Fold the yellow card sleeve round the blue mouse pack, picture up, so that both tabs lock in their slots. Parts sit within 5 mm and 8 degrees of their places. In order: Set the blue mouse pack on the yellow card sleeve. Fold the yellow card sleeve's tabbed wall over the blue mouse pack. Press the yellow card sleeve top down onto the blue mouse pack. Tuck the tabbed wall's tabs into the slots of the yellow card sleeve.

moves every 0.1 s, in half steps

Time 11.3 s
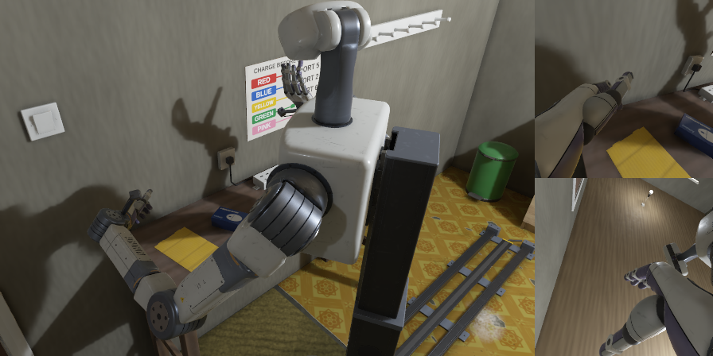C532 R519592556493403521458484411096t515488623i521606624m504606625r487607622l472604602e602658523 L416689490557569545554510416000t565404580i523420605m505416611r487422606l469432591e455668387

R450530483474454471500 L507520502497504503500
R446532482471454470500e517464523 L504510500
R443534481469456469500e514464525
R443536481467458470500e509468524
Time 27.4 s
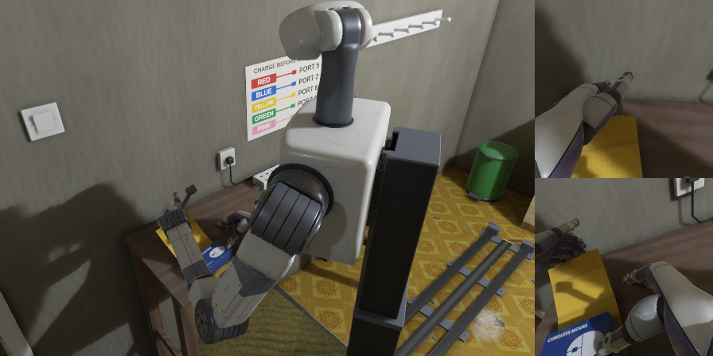C532 R466712498422554469463499593096t520488623i521600626m504604626r487605621l472603603e588672517 L434702509533571561584506447000t565404580i523420605m505421610r487422606l468431591e476680393

hold
L504496499m499499501e495498491
R504518505 L518470485500498500500m499498500l500501499e489498470
R506518504511498500500 L535442469m499497500e483498451
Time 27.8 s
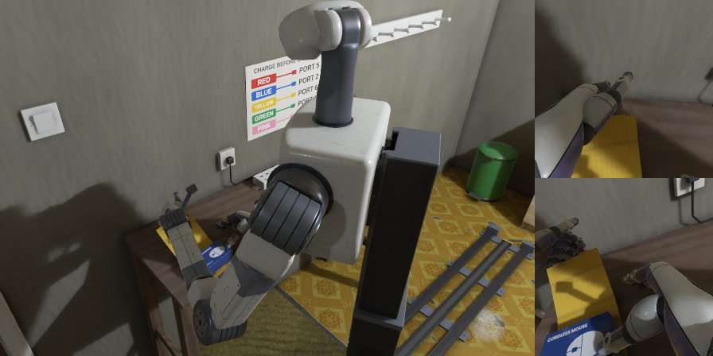C532 R466712498422555469462499593096t520488623i521600626m504604626r487605621l472603603e588672517 L435700508533572561585506447000t565404580i523420605m505420611r487422606l468431591e475680391

L554430458500498500500m500497500e490502442
L565434452e497502441
R504518505510498498500 L572446447m500498500e513506444
L575458444m500499500e526508445
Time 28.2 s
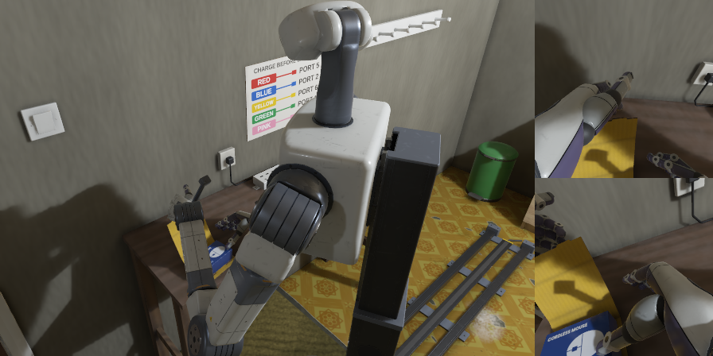C532 R466712497422554469462499593096t520489624i521600626m504604626r487605621l472603603e589671517 L447687498532572562585507448000t565404580i523420605m505417611r487422606l468431591e475681379

L574476442496508501500e523506444
L570492443493518505500
L570512441491530505500
L566528443491536505500
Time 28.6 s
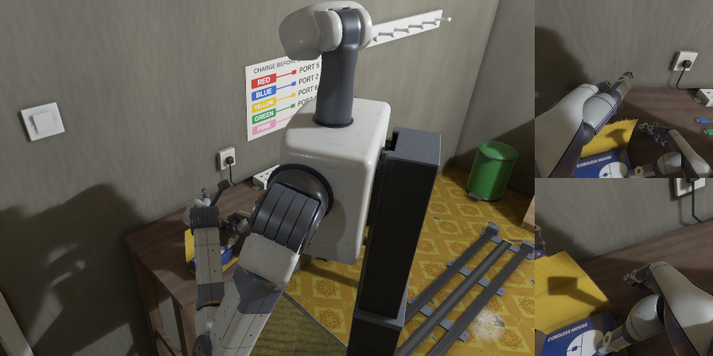C532 R466712497422554469462499592096t520489624i521600626m504604626r487605621l472603603e588672517 L462685486536574556579507439000t565404580i523420605m504416611r487422606l468432591e478681367

L552540450491540505500
Rt471510497 L535548463494540507500
R501514504 L520548475497532503500
R499508503t471510497 L513544482498524501500l500501501
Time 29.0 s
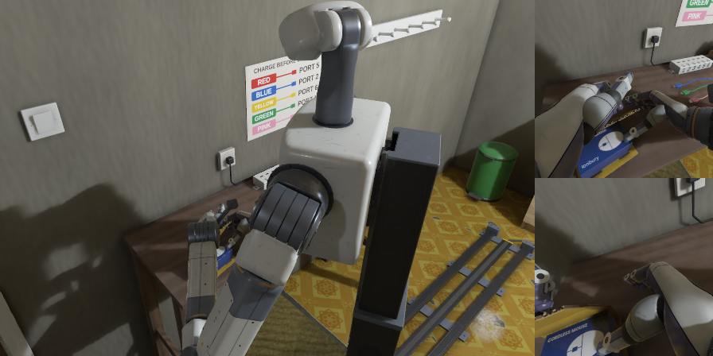C532 R466712497422554469462499592096t519489624i521600626m504604626r487605621l472603603e588671517 L471693477545579542560508421000t565404580i523420605m504416611r487422606l469432590e472675356

R498500501 L510536488
R499494498 L508528493499504498500
R506488493516498502500t476509497 L507520495l498499501
R515486490519498504500t479507497 L502514499
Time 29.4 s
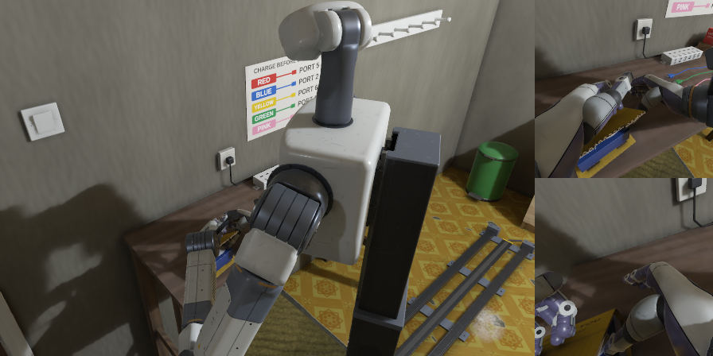C532 R465710496422555470462498592095t510492624i521600626m504604626r487605621l472603603e588672517 L473698474548579539556507417000t565404580i523420605m504416611r487422606l470433591e472674354

R524500484521498505500 L501510502
R525516482519500504500t487500497 L501510502l497497501
R517532487516500502500t489498497 L502512499
R508544493513498501500t490494496 L503520497
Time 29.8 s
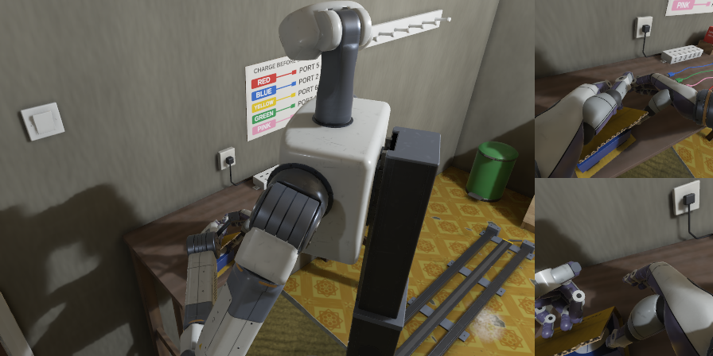C532 R469708494420555476463486592087t511501626i521601626m504604626r487605621l472603603e592671513 L474700474548579539556507417000t565404580i523420605m504416611r487422606l467431591e473674353

R503552497t488490495 L505528496
R502554499507500497500t484487494 L501532497
R511544506507504497500t477484493 L499532498
R525532516509510496500t473482493 L497528499l500501500
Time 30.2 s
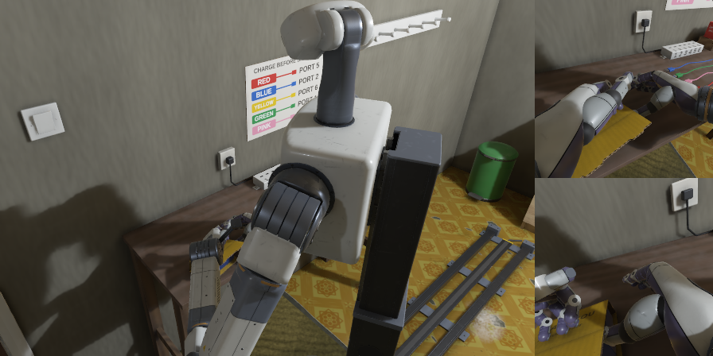C532 R471712495420554475462486591087t528501625i521601626m504604626r487605621l472603603e593670513 L475705474548579539556507417000t565404580i523420605m504416611r487422606l467431591e474675352

R545508521511514496500t465483491 L499524498
R558480523510514494500t462485491 L499522498r499499500
R543444507509508496500t478495495 L503512501
R515424484506504500500t508504504 L501504502
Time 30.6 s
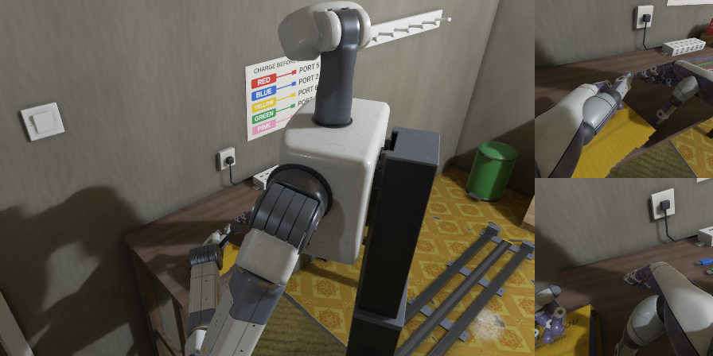C532 R480709499420557483469484594096t497483617i521601626m504604626r487605621l472603603e600665512 L475709473548579539556507417000t565404580i523420605m504416611r487422605l468432591e475675352

R483450451t515506506
R463488433t514505504
R467506446t509503502
Rt504501501 Ll500499500
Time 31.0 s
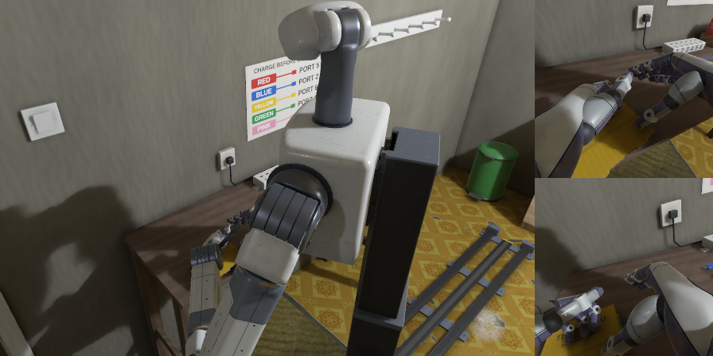C532 R476703490420558485470483594096t512489623i521601626m504604626r487605621l472603603e597670504 L475709473548579539556507417000t565404580i523420605m504416611r486421605l468432591e475675352

hold
Lr500500501
hold
hold
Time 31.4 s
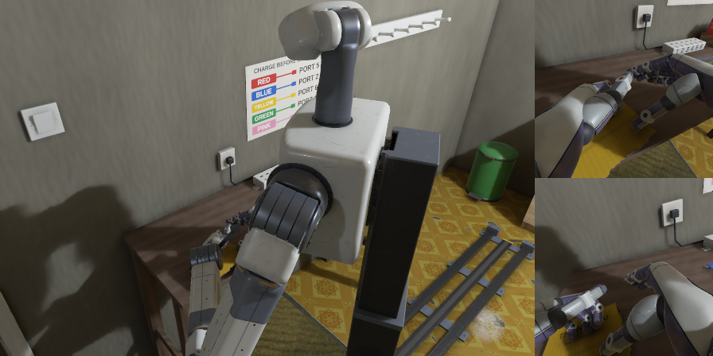C532 R475703488420557485470482594096t515489623i521601626m504604626r487605621l472603603e597671504 L475709473548579539556507417000t565404580i523420605m504416611r487422605l468431591e475675352

R502518484500496500500t500502501i500503499r500498500l500499500
R506532472500494500500t500506502i500501500m500499500 L501500502
R506526476t500501500i500503499m500501500 L505494507500498500500
R502514489i500501500m500498500 L499488515500494500500
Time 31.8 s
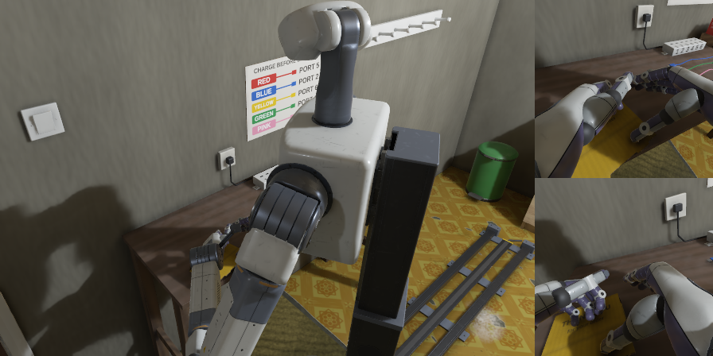C532 R476707485420557483468482593095t515493625i521601626m504604626r487604621l472602603e597671502 L475709474548579539556507418000t565404580i523420605m504416611r487422606l468431591e476676352

L475488542
Rt499499500 L447496563
Rt499499500 L438506562
L450520543r500500499
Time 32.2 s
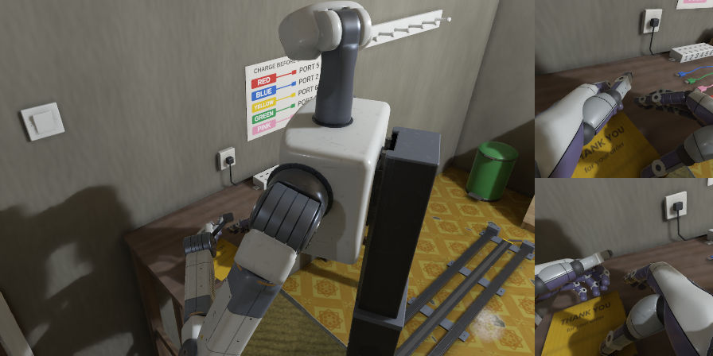C532 R476708484420557483467483593096t516491624i521601626m504602626r487604621l472602603e597671502 L469707482547578540558507419000t565404580i523420605m504416611r487421606l468431591e471677362

R501500497 L477532517
R505500496 L500538500
R505504496t499500500 L512532491
R503510497 L510522492
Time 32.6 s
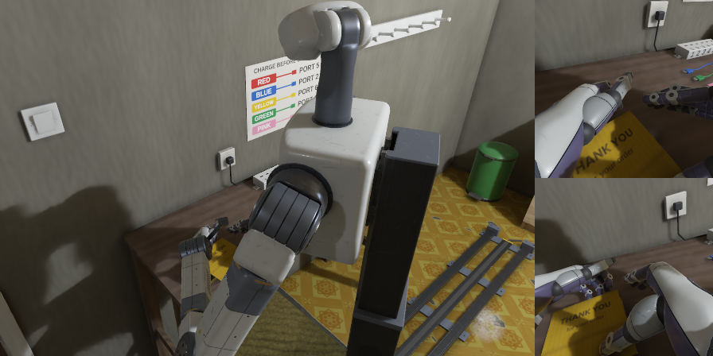C532 R477708484420557483467483593096t516490624i521601626m504602626r487604621l472602603e597671502 L465713486547578540558507419000t565404580i523420605m504416611r487422605l468431591e471677365

R502520499 L506514493
R498528501t498500500 L505512496
R490530508 Ll500501500
R483530513 L506504498
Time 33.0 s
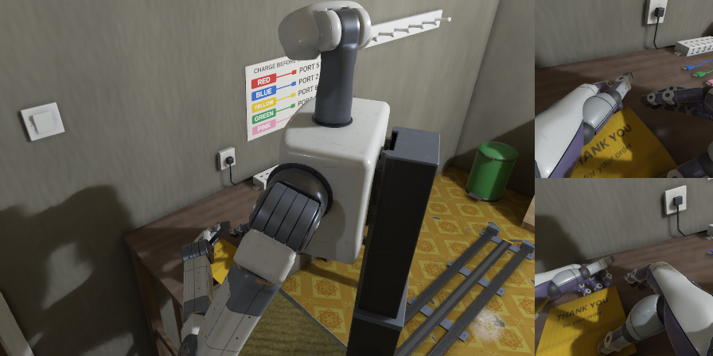C532 R476712484420557482467483593096t518490624i521601626m504602626r487604621l472602603e596671502 L466716485547579540558507419000t565404580i523420605m504416611r487421605l468430591e472677364

R478526515t495501500 L507502495l501502500
R476522516502500499500t494504501 L507502495l501503500
R476514516t494506501 L509502495r500501501
R478508515t494508502 L509502496l501504500
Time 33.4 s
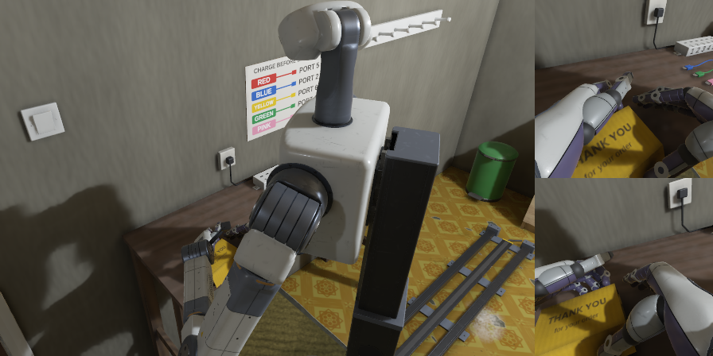C532 R473716487420557481466484593096t517484622i521601626m504602626r487604621l472602603e593673504 L466715484546579540558508419000t565404580i523419605m504416611r487420606l468429592e472677363

R481502512t494510503 L509502496i500501499l501505499
R485498510t495515504 Lr501503500l501506499
R486494508t495518505 L510502498
R490488506t497521506 Lr501503499l501507498
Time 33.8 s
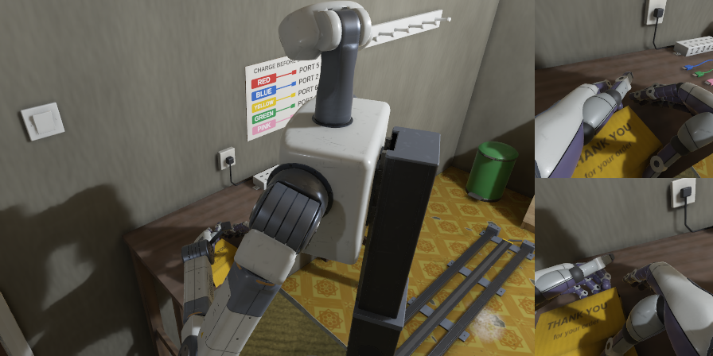C532 R471715488421558480465485593096t513480619i521601626m504602626r487604621l472602603e592674504 L466715484546579540558508419000t565404580i523419605m504416611r487421606l468429592e472677363

R493484505t498523507
R496484506t501524507 Li500503500r500502499
Rt504523506
Rt507522505 Li500506500r499500500l500503499
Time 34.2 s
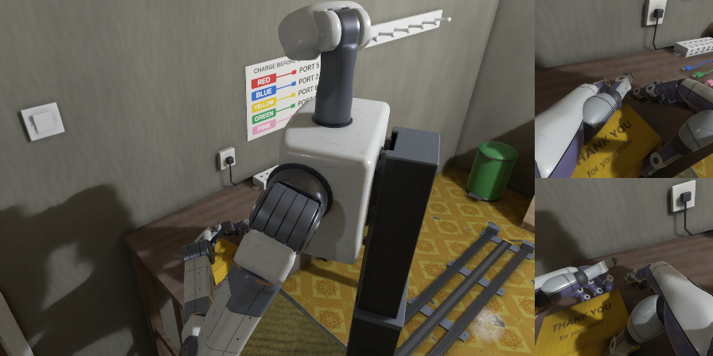C532 R471713487421558481466484592096t507488622i521601626m504602626r487604621l472602603e593673504 L466715484547579541558508419000t565404580i523416605m504416611r487423606l469433591e472677363

Rt508522505
Rt510522505 Li500507500l500502499
Rt511522505 Li500508499r500499500
R492492507t512522505 Li501509499l500502499
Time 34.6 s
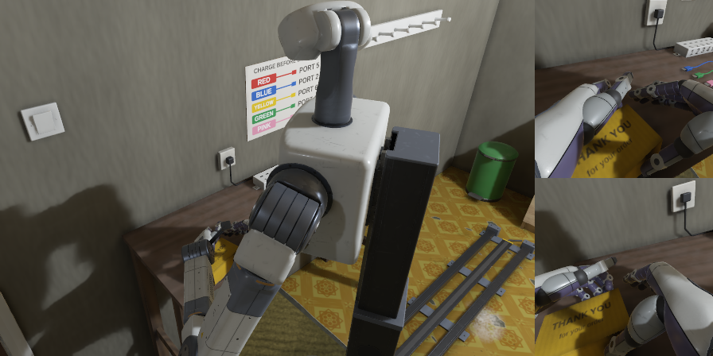C532 R471713487421558481465484592096t509489623i521601626m504602626r487604621l472602603e593673504 L466715484547578541558508419000t565404580i523416605m504416611r486422606l469433591e472677363

R492488507t510522504 L509508495
R494488507t508518503 L507508497i500506499l500502499
R494488507 L509510496i499503500m501502500
R494490507t506514502 Li499502500
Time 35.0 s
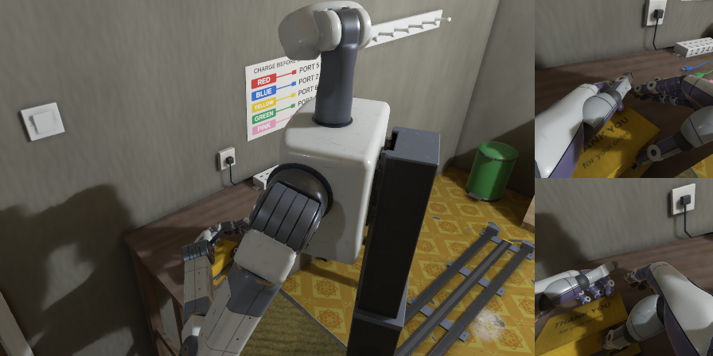C532 R471711487421558481466483592090t516496625i521601626m504602626r487604621l472602603e593673504 L466715484546578541558508419000t565404580i524423604m504414611r486421606l468432591e472677363

Rt505513502 Li499501501m501503500
Rt504512502 Li499500501
Rt504511502 Li499500502r501501500
Rt503510502 Li499499502m501504499l501502499
R493498505t503509502 Li498499502
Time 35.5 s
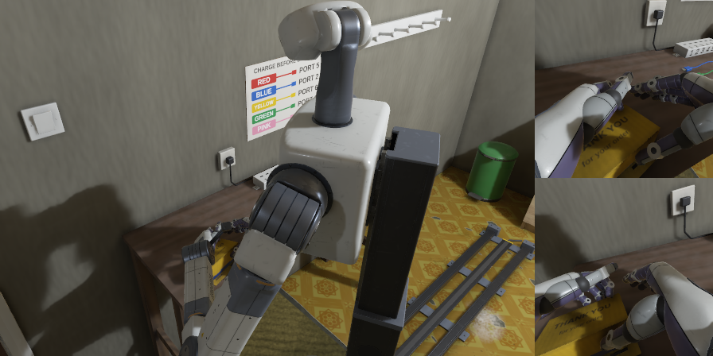C532 R471710488421558481466483592091t517495625i521601626m504602626r487604621l472602603e593673504 L466715484546578541558508419000t565404580i524422604m505414611r487421606l468432591e472677363

R493504505t503508502 Li498498502m501505499l501502500
R495510504t503508502 L507508497i498498503
R494516502t503508502 Li499498503
R496518501t502508502 L507506497i499497503m501506499
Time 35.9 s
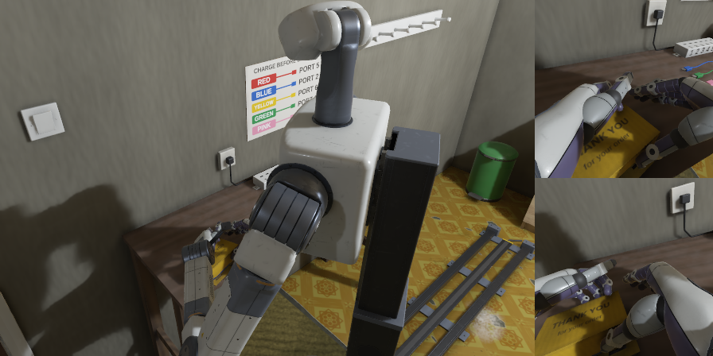C532 R471713488421558481466483592093t516494625i521601626m504602626r487604621l472602603e593673504 L466715484546578541558508419000t565404580i523422604m505414611r487421606l468432591e472677363

R499516498t502507502
R503512497 Li499496502
R507510495t502506502 Li499496502m500507498r500501500
R507510495t501504501 L507506497i500495501l501501499
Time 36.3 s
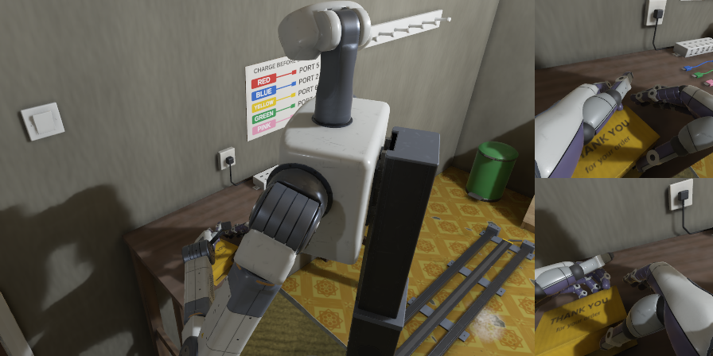C532 R473715487420558482466483593091t517496625i521601626m504602626r487604621l472602603e593673503 L467715484547578541558508419000t565404580i522421605m505415611r487422606l468432591e472677363

R505508496t500503501 Lr499501500
R503508497t499502500 Li500496501r499500500
R504508499t499500500
R506508498t498499500 Lm500506499
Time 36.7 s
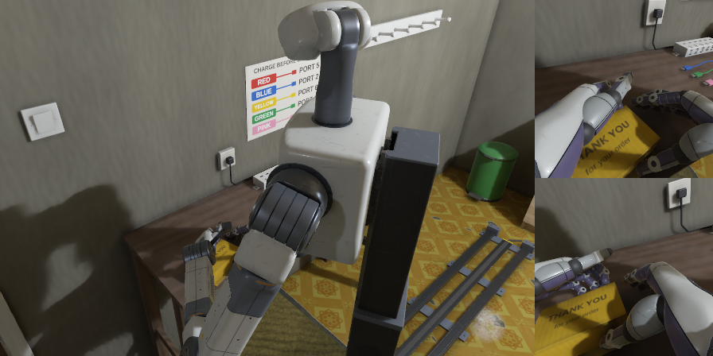C532 R474717486420558482467483593091t517496625i521601626m504602626r487604621l472602603e593673502 L467715484547578541558508419000t565404580i523419605m505416611r486422606l469433590e473678363

R505506496t498498499 Li500498501l499499501
R505506496t498496499
Li501502499m500501500
hold
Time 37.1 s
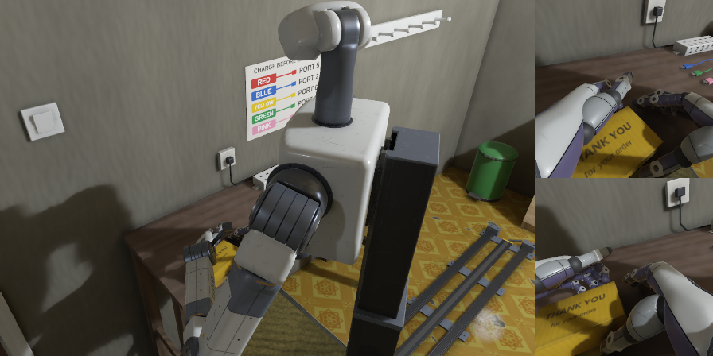C532 R474718486420558482467483593094t515492624i521601626m504602626r487604621l472602603e594673502 L467716484547579540558507419000t565404580i523417606m505421610r486422606l468432591e473678363

Rt500499500 Li500502499m500498500
Lm500496501
Lm500496501
R505500496t500497499i500505498m500504500r500503500l500503499 L495494504
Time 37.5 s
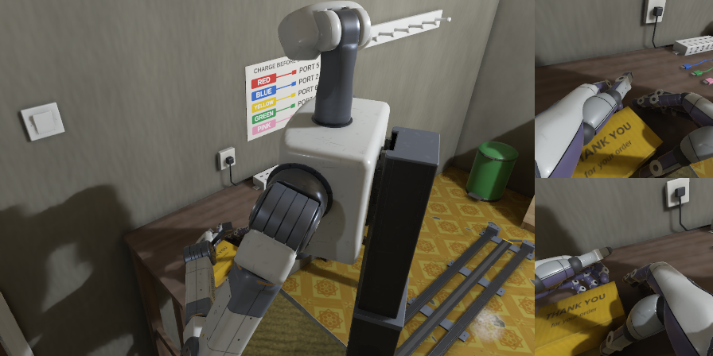C532 R474718486420558482467483593096t515491624i521601626m504603626r487604621l472602603e594673502 L467716484547579540558507419000t565404580i523419605m505417611r486422606l468432591e473678363

R512496491 L489486511
R525486493t500497499 L479466506
R537472501 L467442493
R549458516 L457420478
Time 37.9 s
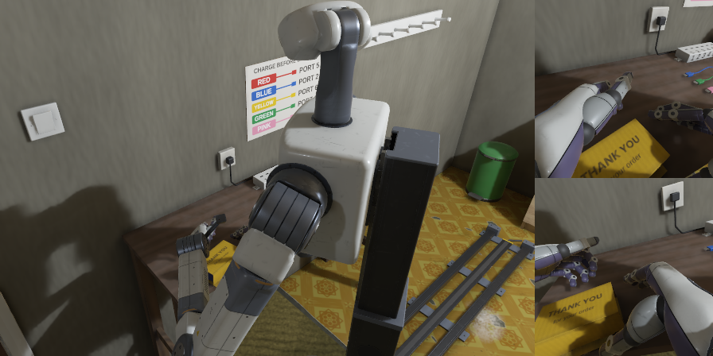C532 R480714485420558482467483593096t515488623i521602626m504606626r487607621l472605602e598670503 L462707484547579540558507419000t565404580i523419605m505416611r486422606l468432591e470676363

R551444534 L453408467e450460470
R551436549 L453406462
R549432556 L455410461
R548436552 L464428469
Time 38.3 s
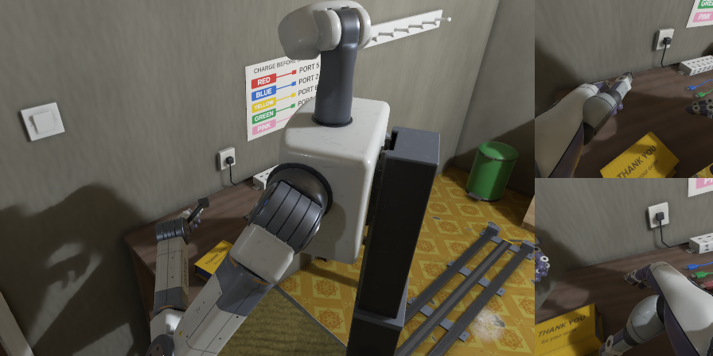C532 R489703493420558482467483593096t515488623i521602626m504606626r487607621l472605602e607658513 L454691477547579541558507419000t565404580i523419605m505416611r486422606l468432591e461668357

R543442546 L475450480
R533454535 L487472488
R522470524 L494488496
R512484515
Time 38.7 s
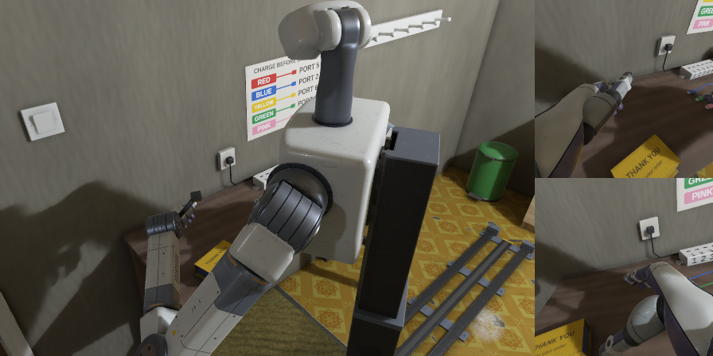C532 R497693501420558482467483593096t515488623i521602626m504606626r487607621l472605602e612646523 L451684474547579540558507419000t565404580i523419605m505416611r486422606l468432591e457665355

R505494507
hold
hold
hold
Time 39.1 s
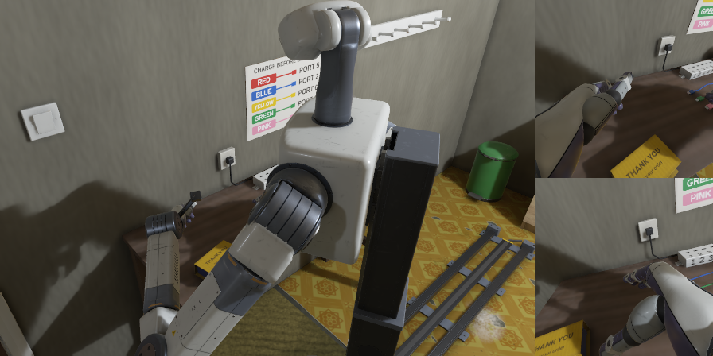C532 R497693502420558482467483593096t515488623i521602626m504606626r487607621l472605602e612645523 L451684474547579540558507419000t565404580i523419605m505416611r486422606l468432591e457665355

hold
hold
hold
hold
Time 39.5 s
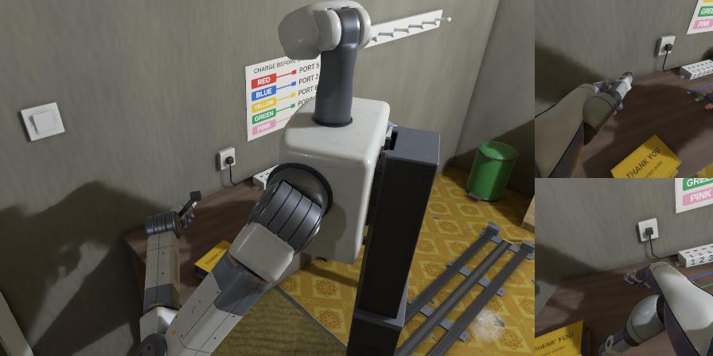C532 R497693502420558482467483593096t515488623i521602626m504606626r487607621l472605602e612645523 L451684474547579540558507419000t565404580i523419605m505416611r486422606l468432591e457665355

hold
hold
hold
hold
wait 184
done
